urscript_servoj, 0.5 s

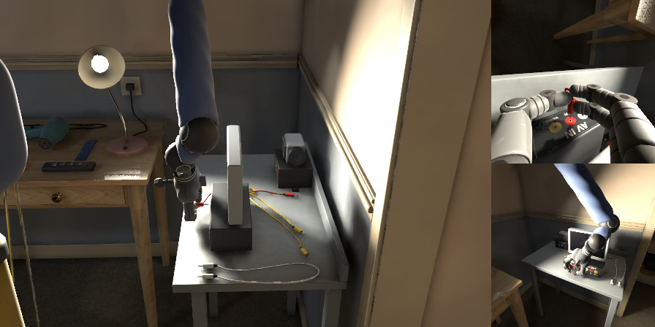R joints 109 99 127 113 71 -35 103, -99 -719 38, 31 -43 -85, 53 -66 53, 0, tips 0 -14 160, 15 3 159, -15 10 161. Torso joints 878. Base. Camera -954 124 787, 55 -70 -46, -79 -62 0
servoj([1.8954, 1.7250, 2.2165, 1.9673, 1.2419, -0.6118, 1.7957])
rq_move(255)
set_thumb([0.000, -0.014, 0.160])
set_index([0.015, 0.003, 0.159])
set_middle([-0.015, 0.010, 0.161])
set_torso([0.878])
set_base([0.000, 0.000, 0.0000])

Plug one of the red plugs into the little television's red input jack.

servoj([1.8905, 1.7290, 2.2103, 1.9459, 1.2452, -0.6030, 1.8071])
rq_move(254)
set_thumb([0.000, -0.003, 0.153])
set_index([0.015, -0.003, 0.155])
set_middle([-0.015, 0.000, 0.155])
set_base([0.000, 0.000, -0.0003])
